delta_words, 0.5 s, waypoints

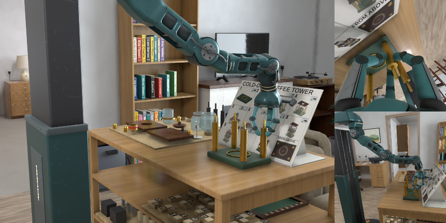R 346 335 1441, -14 96 -24, -47 -27 -84, 18, tips 0 -17 151, 14 8 151, -17 10 153. Base. Camera 1273, 0 18 98, 100 1 0

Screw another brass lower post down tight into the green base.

R left 1 cw 7 close 15t500514493i481489488m522488486 B500500500
